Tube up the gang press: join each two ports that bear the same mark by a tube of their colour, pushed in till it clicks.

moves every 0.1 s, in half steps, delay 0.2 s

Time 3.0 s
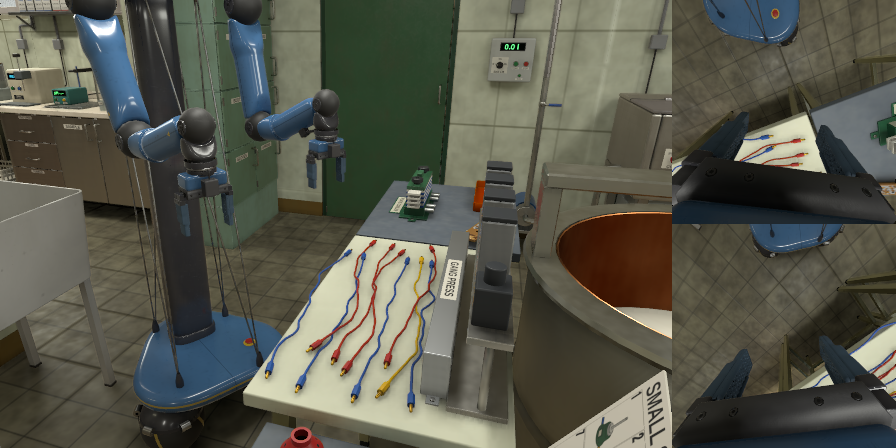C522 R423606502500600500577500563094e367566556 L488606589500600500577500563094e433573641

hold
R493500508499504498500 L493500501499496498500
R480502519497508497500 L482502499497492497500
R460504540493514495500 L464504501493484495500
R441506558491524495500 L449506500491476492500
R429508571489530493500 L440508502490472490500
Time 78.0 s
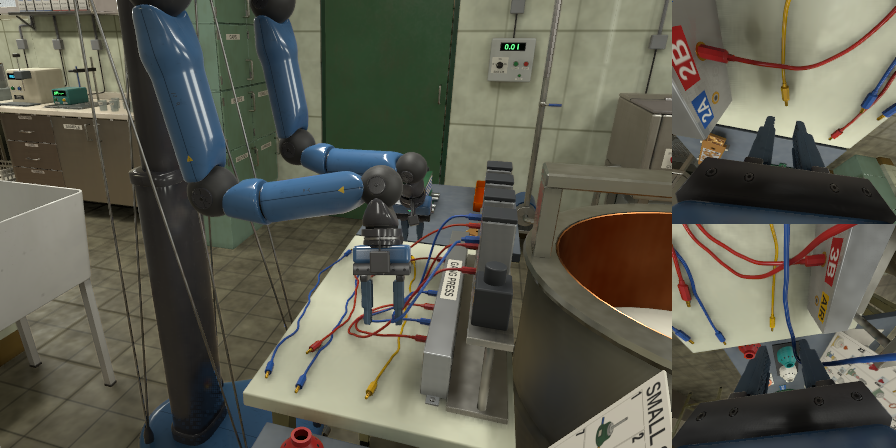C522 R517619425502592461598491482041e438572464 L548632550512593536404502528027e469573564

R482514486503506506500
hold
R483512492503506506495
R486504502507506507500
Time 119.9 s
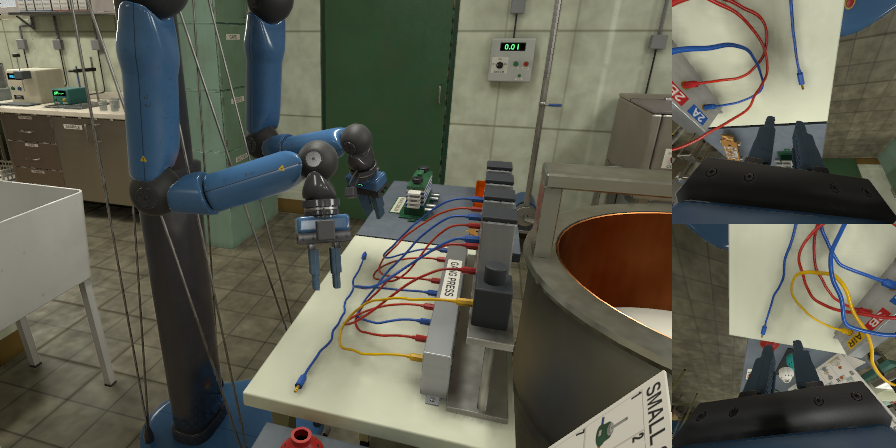C522 R491612440505593463599500515027e410573469 L521617550523592532418500558027e444573579

R465558438500536500500 L484554502500464500500
R475576459500536500500 L490556501500464500500
R488582479498532500500 L494556501498466500500
R495576495498526500500 L496550500498470500500
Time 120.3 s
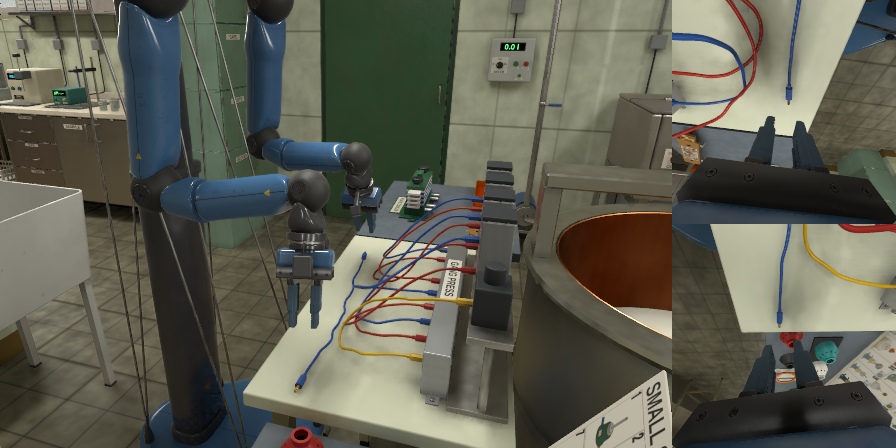C522 R482623425495593464599500488027e409573472 L516628551513592536406500533027e445573579

R500552502500518500500 L498534500498480500500
R500526502500510500500 L500518500500490500500
R498510502 L500506500500496500500
hold
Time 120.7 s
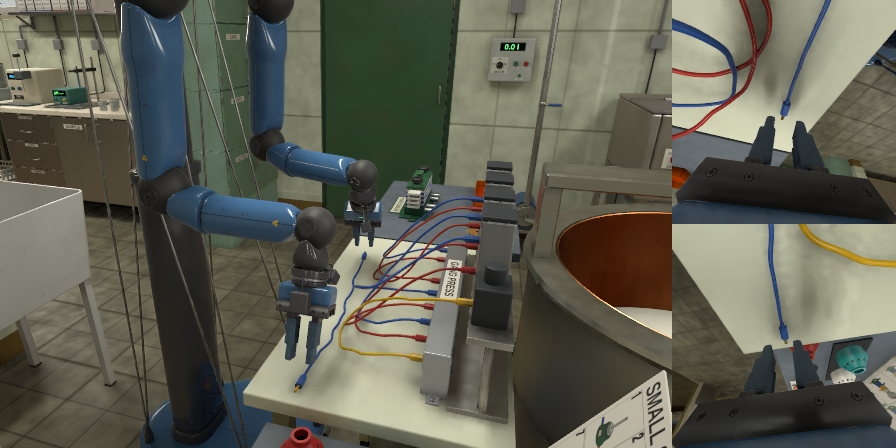C522 R481637423488593465596501471027e413573472 L515637551506593537401500514027e448573576

hold
hold
L500500500
hold
R502508500500500500495 L500508500500502500495
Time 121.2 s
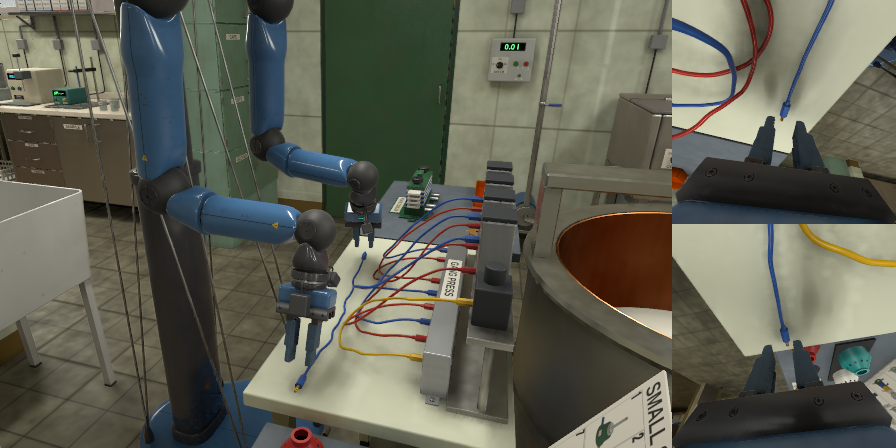C522 R480638423488593464595500470027e413573471 L515638551505593537401500513027e448573576

R502522498500498500500 L500522500500508500500
R500532498 L500534502500510500500
R500536500 L500538502500506500500
R500532500 L500534500
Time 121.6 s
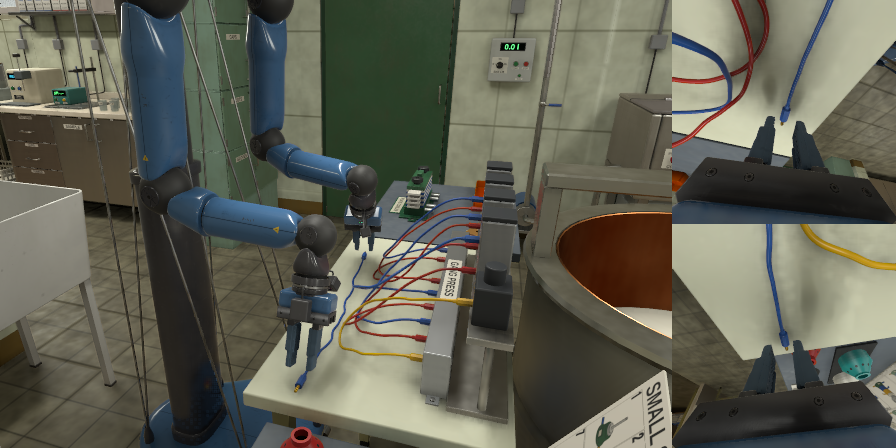C522 R481641423488593464596501471023e413573471 L515641551507593537401500517027e448573576

R500524500 L500524500
R498514500 L500514500
hold
hold
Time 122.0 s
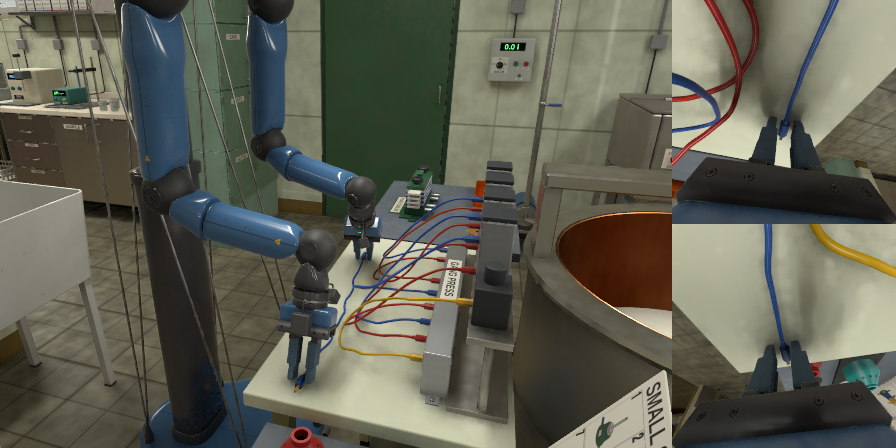C522 R481647423489593464596501471022e415573471 L515648551507593537402500519022e449573576

hold
R500502500500500500478 L500502500500502500478
hold
hold
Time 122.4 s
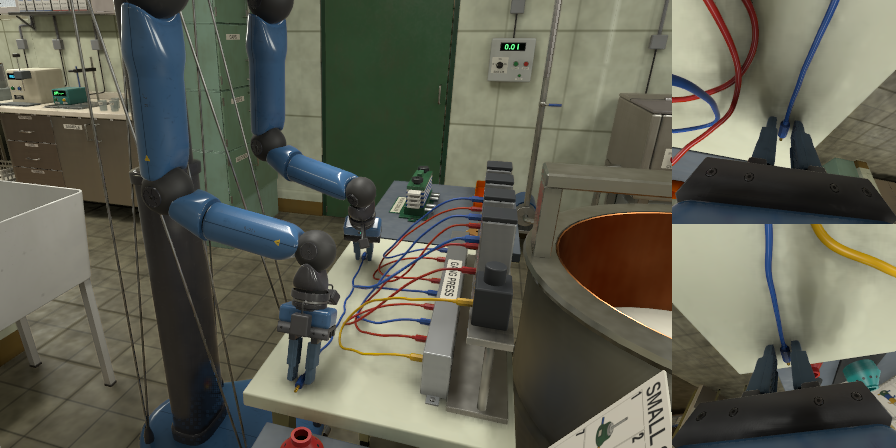C522 R481648423489593464596500471022e415573471 L515648551507593537402500519022e449573575

hold
hold
hold
R502492502500498500500 L502496500500502500500
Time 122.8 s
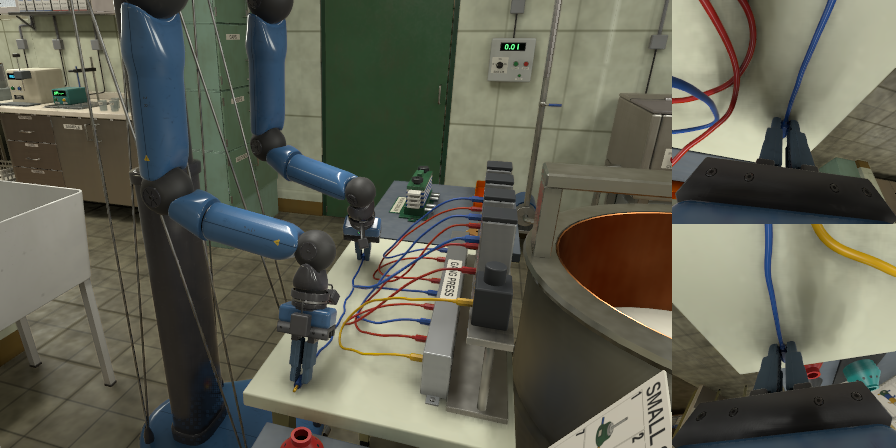C522 R481648423489593464596500471011e415573471 L515648551507593537402500519011e449573576

R502478502500494500500 L502486500500506500500
R505454505500488500500 L502468498500512500500
R505428509500480500500 L502450496500522500500
R508412519500474500500 L504440498500528500500
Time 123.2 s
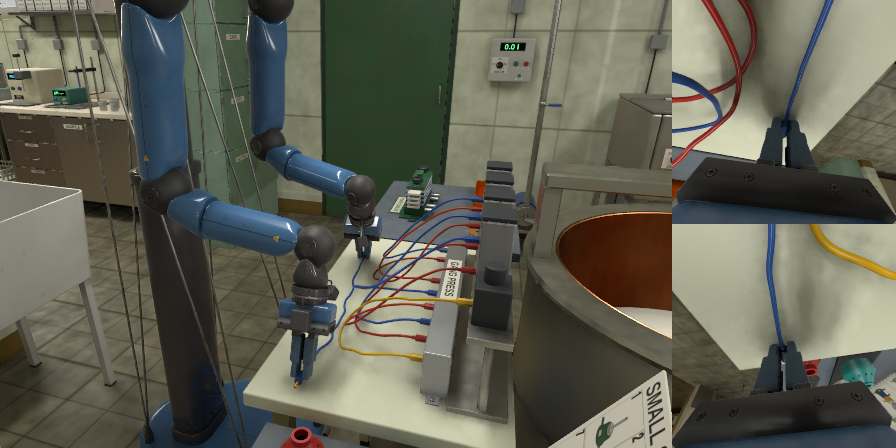C522 R481644423490593464597500474011e414573471 L515646551509593537403500523011e448573576

R510410531500470500500 L510442499500528500500
R517420546500468500500 L518446496500528500500
R523434562500466502500 L524450495500528500500
R529450575502464502500 L530454497500530500500
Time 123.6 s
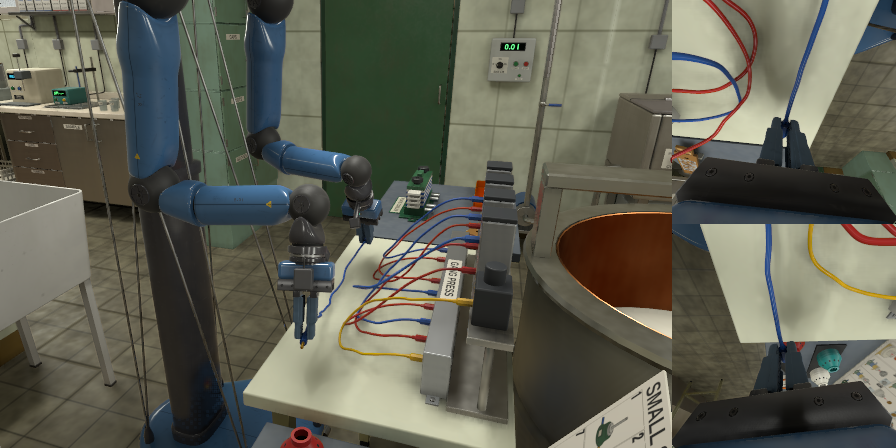C522 R483626429498593463600500494011e408573472 L517633550516593534409500542011e445573579

R530468587502466500500 L534458496502530500500
R531482597502468500500 L536462498502528500500
R532492601500468500500 L538464498500528500500
R532496601502468500500 L540462495500528500500
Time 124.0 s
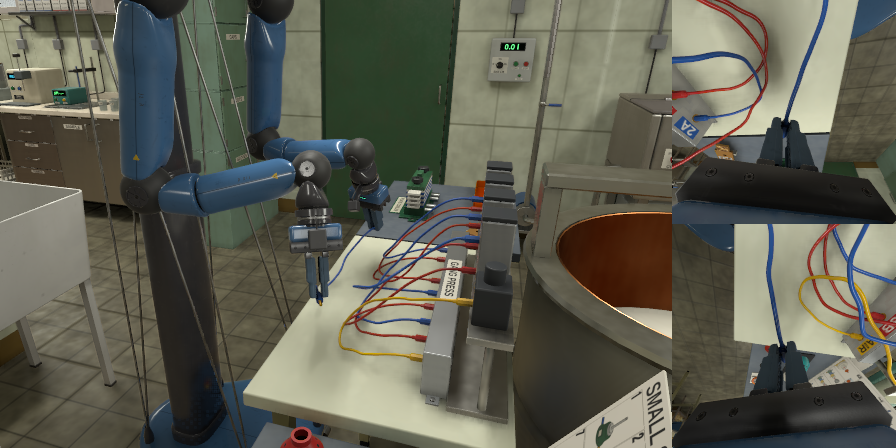C522 R489616446507593463598500520011e406572469 L524623549523593530421500561011e445573578

R532498601502468500500 L542462495500530500500
R534498601502470500500 L542464497500530500500
R532498601502470500500 L540466497500528498500
R532496601502468500500 L540464495500528498500
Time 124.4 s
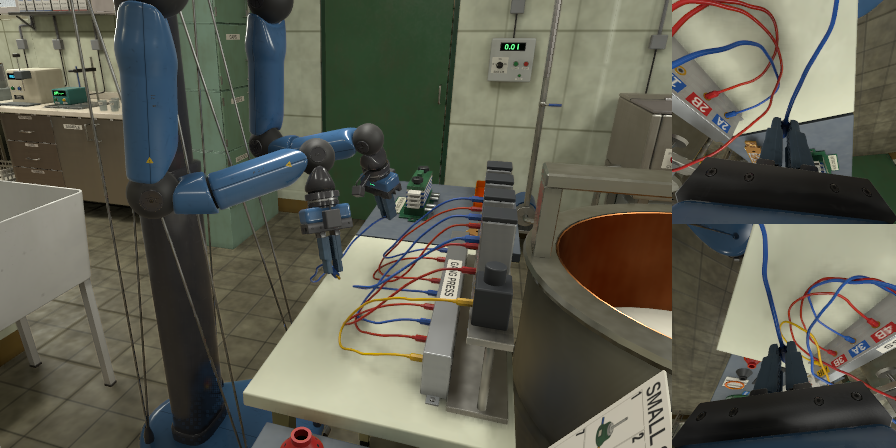C522 R496615468516593466590500543011e410573465 L533615548529593524436500577011e448573575

R532496603500468500500 L540464495500530500500
R538498600500468500500 L540462495500530500500
R545502595502466500500 L538464496500528500500
R556508582502466500500 L538464496500528500500
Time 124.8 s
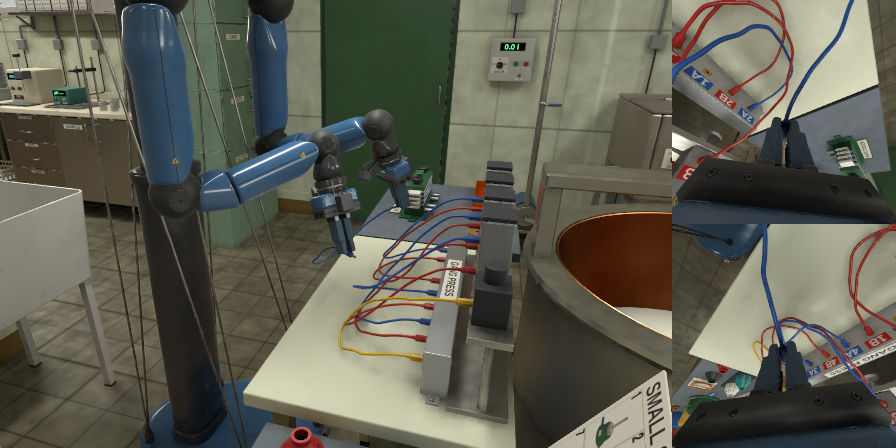C522 R503614490523593470578500563011e420574467 L541607547534593517455500589011e452574572

R568514563502466500500 L538464496500528500500
R579520537502466500500 L540462495500528500500
R588528510502468500500 L540462495500530500500
R590534494500470500500 L540464493500530500500
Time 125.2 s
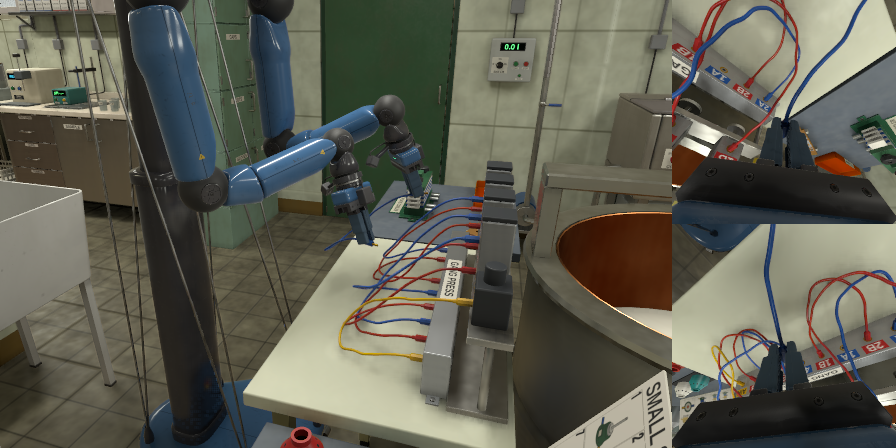C522 R516616505530593478559500580011e431573474 L550599546536593509476500597011e459574569

R585538486500474500500 L539468491500528500500
R575542485502478498500 L541472489500528500500
R566546482502480498500 L545476485500528500500
R560546493500484500500 L548482478500528498500
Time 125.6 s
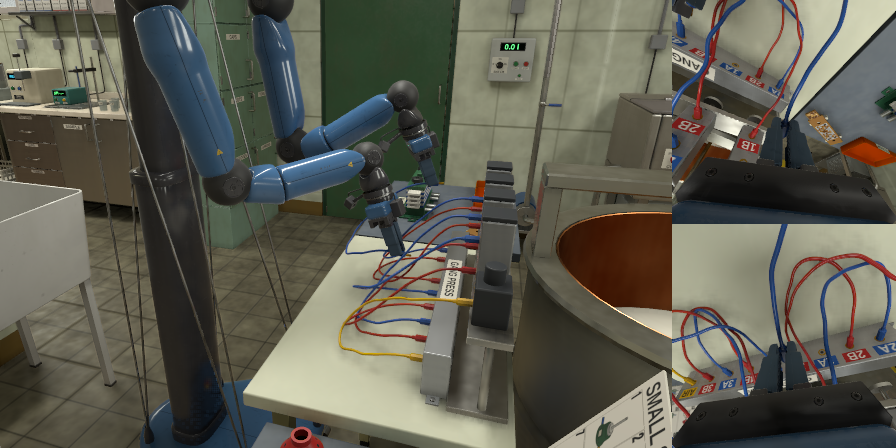C522 R535624504533593485541500591011e442571478 L559592545537593501498500600011e468573567

R554542514500488500500 L551488472500528498500
R544536535500492498500 L549496470500526500500
R534528552 L545502469500522500500
R522518552 L533504474500516500500
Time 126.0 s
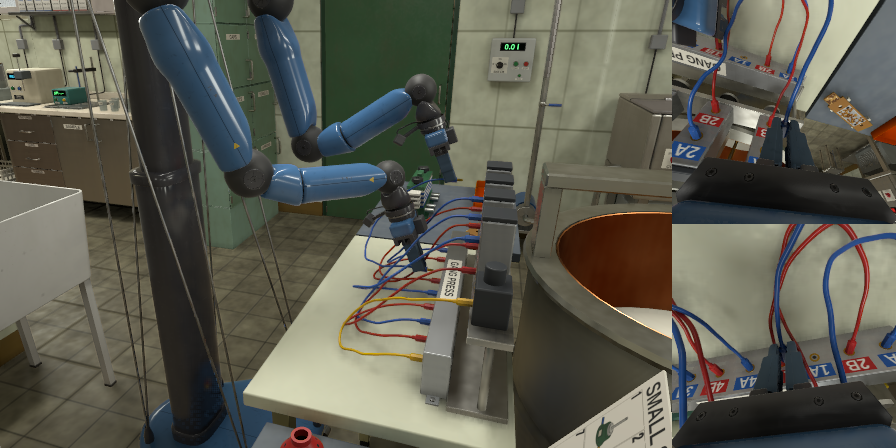C522 R547634505535593489531500595011e453568481 L570588539537593493519500598011e478571564

R512510533 L518502486500510500500
R504504516 L507500493
hold
hold
